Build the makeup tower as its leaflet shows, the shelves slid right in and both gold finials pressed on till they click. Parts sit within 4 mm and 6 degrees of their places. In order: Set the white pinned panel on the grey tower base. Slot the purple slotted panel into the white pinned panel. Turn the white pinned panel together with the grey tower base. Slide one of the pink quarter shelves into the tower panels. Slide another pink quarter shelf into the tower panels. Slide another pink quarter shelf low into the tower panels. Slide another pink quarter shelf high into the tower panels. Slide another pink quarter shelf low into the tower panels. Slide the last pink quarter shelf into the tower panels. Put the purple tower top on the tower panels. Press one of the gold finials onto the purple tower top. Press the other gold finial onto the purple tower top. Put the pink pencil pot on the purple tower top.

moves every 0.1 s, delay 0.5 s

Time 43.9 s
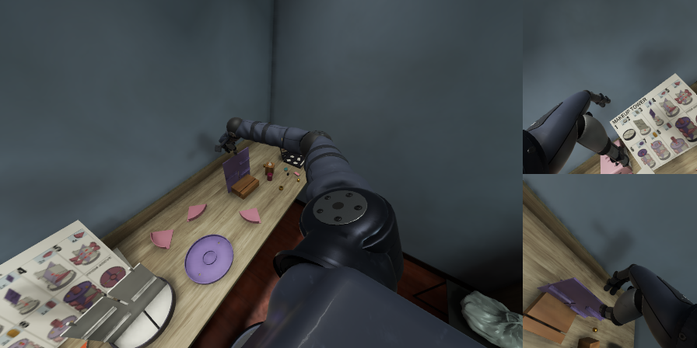C543 R462628428521594527422500562026t515526624i524567626m506567625r490540566l479539560e539574358 L353583232468591527569542441096t515512623i524395624m506394625r490460566l479461560e405576131 E446543

R500514500
R500508500
R500502500
hold
hold
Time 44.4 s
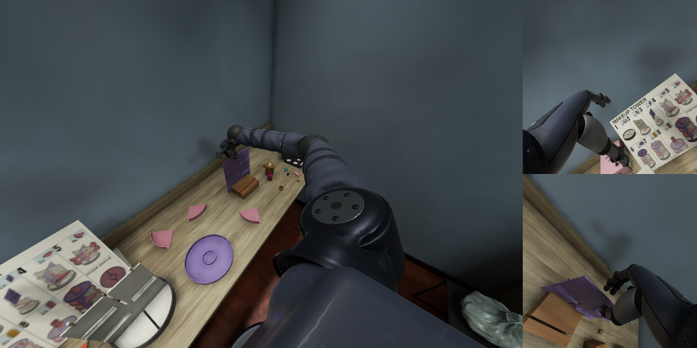C543 R462637428521594527422500562026t515526624i524567626m506567625r490540566l479539560e537578358 L353583232468591527569542441096t515512623i524395624m506394625r490460566l479461560e405576130 E446543

E502500
E517504
E543510
E576519
E607527
E630532
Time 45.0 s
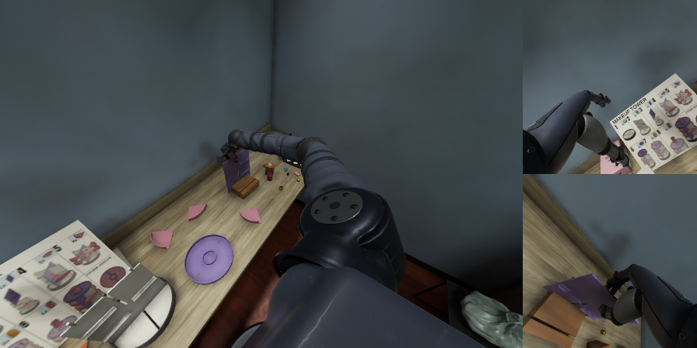C543 R463640428521594527422500563026t515526624i524567626m506567625r490540566l479539560e537578357 L353583233468591528568542440096t515512623i524395624m506394625r490460566l479461560e405576131 E446543

E642535
E641534
E627531
E601525
E567517
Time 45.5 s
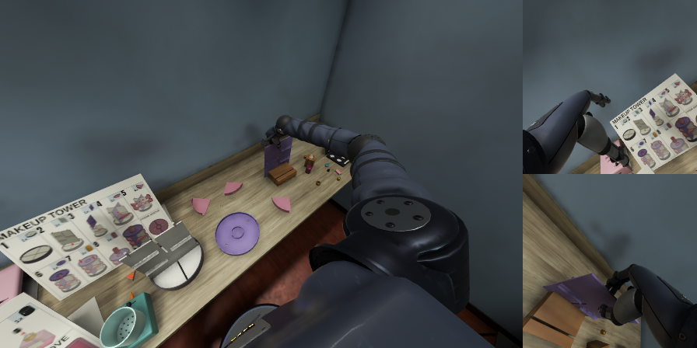C549 R546638427530594516454500589026t515526624i524567626m506567625r490540566l479539560e585576332 L367581293482591538539542418096t515512623i524395624m506394625r490460566l479461560e373574179 E470549

hold
hold
hold
hold
hold
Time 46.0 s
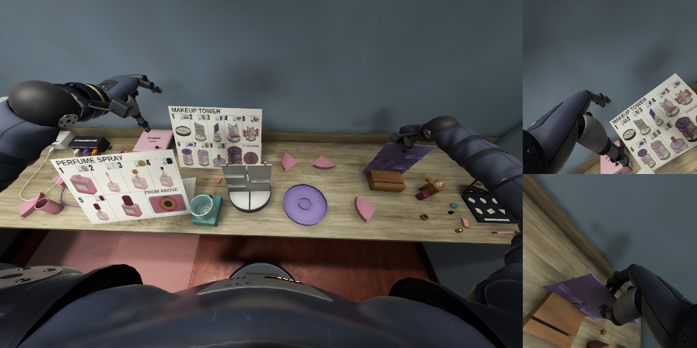C558 R656635358534594494518500598026t515526624i524567626m506567625r490540566l479539560e629574259 L433578363509591541480542412096t515512623i524395624m506394625r490460566l479461560e367571269 E508558

hold
Ri500498500
Rt500505500i500494500m500495500
hold
Ri500494500m500495500
Rt499504500i500494500m500495500
Rt499504500i500494500m500495500
Rt500504500i500493499m500495500
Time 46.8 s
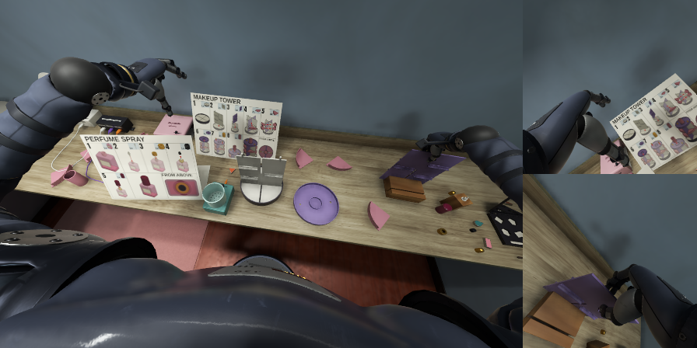C559 R660635354533594493521500598025t515526624i524566626m506567625r490540566l479539560e630573255 L436578365510591541477542412096t515512623i524395624m506394625r490460566l479461560e368571273 E509559

Rt500504500i500493499m500495500
Rt500504500m500495500
Rt500504500i500497500m500495500
Rt500502500i499499500m500500499
Rt501509497i498496498m500498498r500500499l500500499
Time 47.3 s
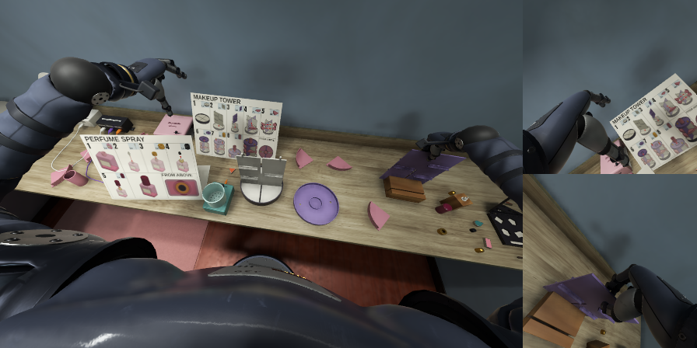C559 R660635354533594493521500598009t515534624i524556626m506558625r490540566l479539560e630573255 L436578365510591541477542412096t515512623i524395624m506394625r490460566l479461560e368571273 E509559

Rt502515494i498492496m500495496r500500497l501500497
Rt502518493i498490496m499493497
Rm499493497r500500497l501501497
R500493500i497490496r500500497l501501497
R500482500
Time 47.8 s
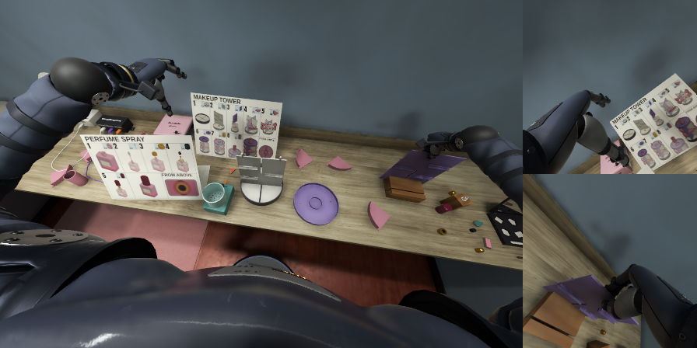C559 R660635354533594493521500598002t515536625i524552626m506553625r490540566l479539560e630573255 L436578365510591541477542412096t515512623i524395624m506394625r490460566l479461560e368571274 E509559

R500473500r500500497l500500498
R499469499r500500497l500500498
R499467499500500498500
R499465500502500496500r500501498l500501498e505486495
R499460500502500496500
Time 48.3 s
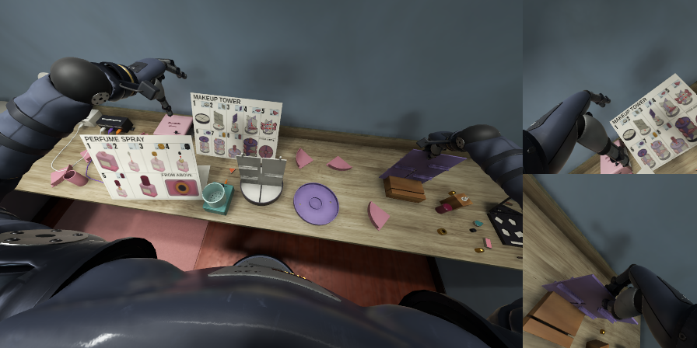C559 R660632354533594493521500598000t515538624i524552625m506552624r490540561l479540555e630572255 L436578365510591541477542412096t515512623i524395624m506394625r490460566l479461560e368571273 E509559

R499453499502500497500
R499448500m500493496r499501499l500501499
R499447500500500499500
R499446500
R499447500r500501499
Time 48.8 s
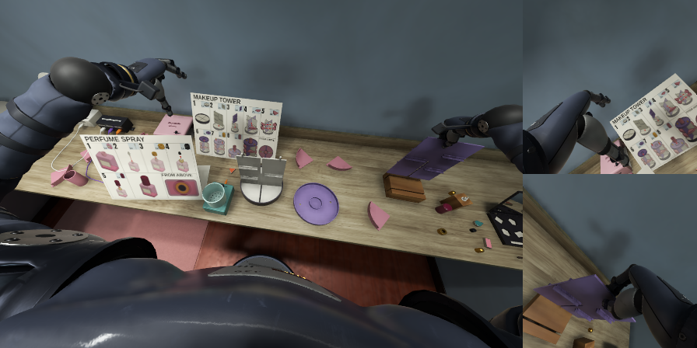C559 R660613354537593495521497598000t515538624i524551625m506553625r490540558l479540552e632566252 L436578365510591541477542412096t515512623i524395624m506394625r490460566l479461560e368571273 E509559

R498447501500500500500
R497447501e497484511
R488450501500497500500e498482509
R475456502500493500500e497486509
R463468502500489500500e498492507
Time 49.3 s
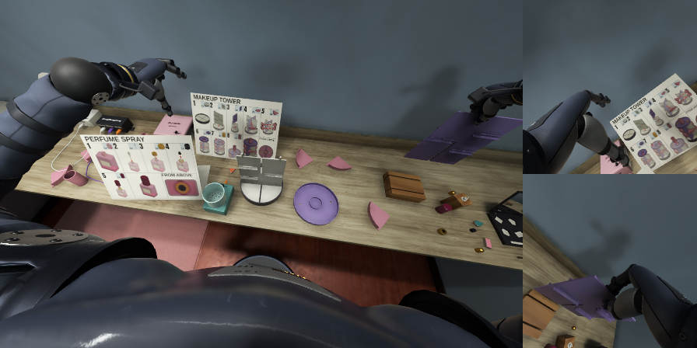C559 R659582354539592496521495598000t515538624i524551625m506553625r490542556l478541551e633559254 L436578365510591541477542412096t515512623i524395624m506394625r490460566l479461560e368571273 E509559

R453481504500486500500
R449492504499485499500
R448498504500485500500
R448500504500485501500
R448500503500484501500
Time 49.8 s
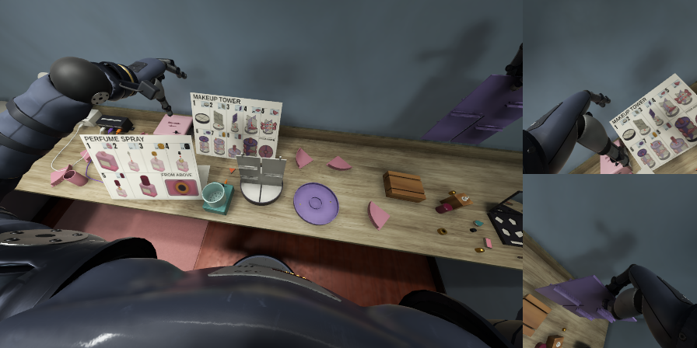C559 R649560355539592501511495599000t515538624i524551625m506553625r490542556l478541551e632551259 L436578365510591541477542412096t515512623i524395624m506394625r490460566l479461560e368571273 E509559

R447499502500484500500
R447499501500485500500
R447499500499485500500e495499511
R448500499499484500500
R448499498500484501500
